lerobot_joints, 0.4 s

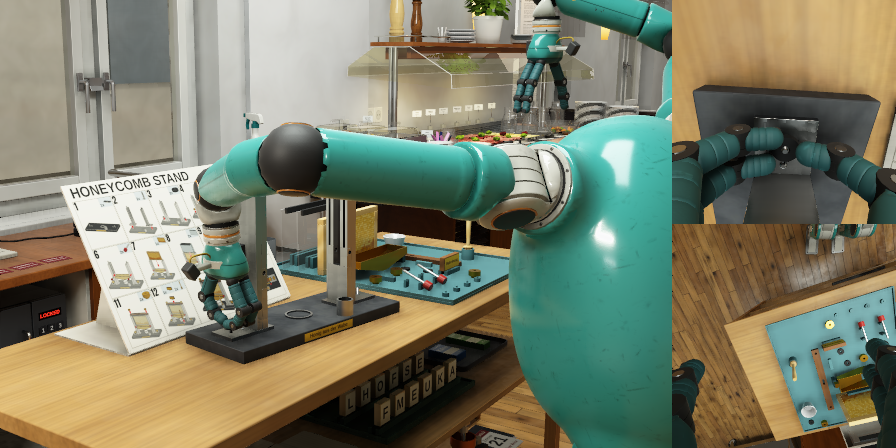R joints 148 84 -105 92 -55 109 126, 399 -324 376, 0 -1 -100, 0 100 -1, 126, tips 0 -75 146, 12 74 147, -12 74 147. L joints 68 97 -68 98 -76 72 24, 419 465 38, 1 -8 -100, 99 13 0, 11, tips 0 17 131, 12 -9 130, -12 -13 132. Torso joints 470. Base. Camera -744 1210 480, 75 -63 -19, -64 -77 0
{"right_j1.pos": 147.9, "right_j2.pos": 84.1, "right_j3.pos": -105.1, "right_j4.pos": 91.5, "right_j5.pos": -55.4, "right_j6.pos": 108.6, "right_j7.pos": 126.3, "right_grip.pos": 100, "right_thumb_x.pos": 0.0, "right_thumb_y.pos": -74.9, "right_thumb_z.pos": 145.6, "right_index_x.pos": 11.5, "right_index_y.pos": 73.7, "right_index_z.pos": 146.7, "right_middle_x.pos": -11.5, "right_middle_y.pos": 73.7, "right_middle_z.pos": 146.7, "left_j1.pos": 68.0, "left_j2.pos": 97.0, "left_j3.pos": -68.2, "left_j4.pos": 98.3, "left_j5.pos": -76.3, "left_j6.pos": 72.2, "left_j7.pos": 24.0, "left_grip.pos": 9, "left_thumb_x.pos": 0.0, "left_thumb_y.pos": 17.3, "left_thumb_z.pos": 130.6, "left_index_x.pos": 11.5, "left_index_y.pos": -8.8, "left_index_z.pos": 129.5, "left_middle_x.pos": -11.5, "left_middle_y.pos": -13.4, "left_middle_z.pos": 131.8, "t1.pos": 469.8, "forward.pos": 0.0, "left.pos": 0.0, "turn_left.pos": 0.0}

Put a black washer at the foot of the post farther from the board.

{"right_j1.pos": 148.0, "right_j2.pos": 84.1, "right_j3.pos": -105.0, "right_j4.pos": 91.6, "right_j5.pos": -55.4, "right_j6.pos": 108.6, "right_j7.pos": 126.3, "right_grip.pos": 100, "right_thumb_x.pos": 0.0, "right_thumb_y.pos": -74.9, "right_thumb_z.pos": 145.6, "right_index_x.pos": 11.5, "right_index_y.pos": 73.6, "right_index_z.pos": 146.8, "right_middle_x.pos": -11.5, "right_middle_y.pos": 73.6, "right_middle_z.pos": 146.8, "left_j1.pos": 67.2, "left_j2.pos": 96.7, "left_j3.pos": -68.5, "left_j4.pos": 98.4, "left_j5.pos": -76.8, "left_j6.pos": 71.2, "left_j7.pos": 24.2, "left_grip.pos": 10, "left_thumb_x.pos": 0.0, "left_thumb_y.pos": 18.9, "left_thumb_z.pos": 130.8, "left_index_x.pos": 11.5, "left_index_y.pos": -10.8, "left_index_z.pos": 129.4, "left_middle_x.pos": -11.5, "left_middle_y.pos": -14.7, "left_middle_z.pos": 132.0, "t1.pos": 469.7, "forward.pos": 0.0, "left.pos": -0.1, "turn_left.pos": 0.0}
